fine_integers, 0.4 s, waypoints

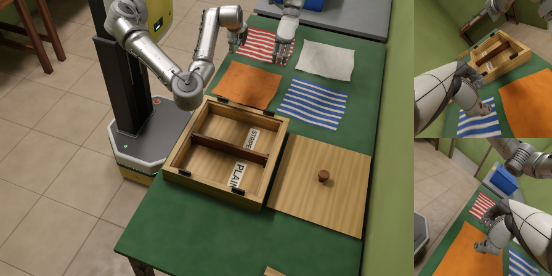R 447 31 161, 0 0 -100, 5 100 0, 46, tips 14 20 134, 25 82 135, 6 82 135, -11 82 131. L 643 -29 215, 0 0 -100, -11 99 0, 50, tips 13 -18 134, 25 -84 135, 6 -84 135, -11 -84 131. Base. Camera 797 -1169 1064, -23 59 -77, 93 38 1
44713,3110,16087,738,31363,-43,4589,1350,1958,13390,2491,8178,13547,627,8157,13508,-1137,8177,13087,64318,-2898,21469,-1669,31350,-19,4953,1325,-1802,13389,2476,-8386,13539,642,-8365,13489,-1117,-8432,13133,0,0,0

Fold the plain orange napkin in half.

44644,2799,15571,737,31358,-61,4569,1383,1964,13394,2540,8159,13562,671,8150,13580,-1134,8182,13083,63818,-2683,20616,-1391,31364,-19,4118,1377,-2617,13290,2475,-7917,13490,642,-8158,13439,-1117,-8232,13133,-7,0,1
